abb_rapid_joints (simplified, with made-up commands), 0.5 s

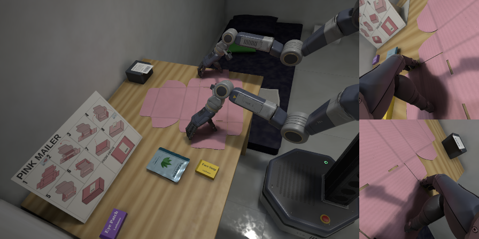R joints 8 48 -6 48 18 -64 -35, 676 -218 797, -2 -11 -99, 89 45 -7, 96, tips 15 -12 123, 20 106 124, 4 108 125, -13 107 122, -28 104 102. L joints -18 34 8 68 -34 -81 34, 590 188 795, -15 17 -97, -88 -48 5, 96, tips 15 12 123, 21 -106 124, 4 -107 125, -13 -107 121, -28 -105 102. Torso joints 565. Base. Camera 349 751 1613, 34 -56 -76, -92 -38 -14
T_ROB_R: MoveAbsJ [8.2,47.5,-6.1,47.7,18.4,-64.2,-35.1], v10, fine, tool0;
T_ROB_R: g_MoveTo 96.0;
T_ROB_R: Set_thumb [15.3,-12.2,122.9];
T_ROB_R: Set_index [20.4,106.4,123.7];
T_ROB_R: Set_middle [3.9,107.7,124.8];
T_ROB_R: Set_ring [-12.6,106.6,121.6];
T_ROB_R: Set_little [-27.8,104.4,102.1];
T_ROB_L: MoveAbsJ [-17.6,34.4,7.7,67.6,-34.4,-80.7,33.7], v10, fine, tool0;
T_ROB_L: g_MoveTo 96.0;
T_ROB_L: Set_thumb [15.0,12.0,123.1];
T_ROB_L: Set_index [20.7,-106.3,124.0];
T_ROB_L: Set_middle [3.9,-106.7,125.1];
T_ROB_L: Set_ring [-12.6,-106.8,121.4];
T_ROB_L: Set_little [-28.2,-104.7,102.0];
Set_torso [564.8];
Set_base [0.0,0.0,0.0];

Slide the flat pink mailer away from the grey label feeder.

T_ROB_R: MoveAbsJ [9.4,33.7,-6.1,70.0,11.2,-71.7,-23.8], v200, fine, tool0;
T_ROB_R: Set_thumb [15.4,-12.1,122.9];
T_ROB_R: Set_index [21.4,105.1,124.4];
T_ROB_R: Set_middle [4.5,105.0,125.0];
T_ROB_R: Set_ring [-12.7,107.3,121.8];
T_ROB_R: Set_little [-27.2,104.1,102.2];
T_ROB_L: MoveAbsJ [-16.7,31.6,7.0,71.7,-29.6,-77.8,24.3], v40, fine, tool0;
T_ROB_L: Set_thumb [15.0,12.1,123.3];
T_ROB_L: Set_index [21.7,-104.2,125.0];
T_ROB_L: Set_middle [4.0,-106.2,125.2];
T_ROB_L: Set_ring [-12.6,-106.6,122.0];
T_ROB_L: Set_little [-28.2,-104.7,102.3];
Set_base [-0.1,0.0,0.0];
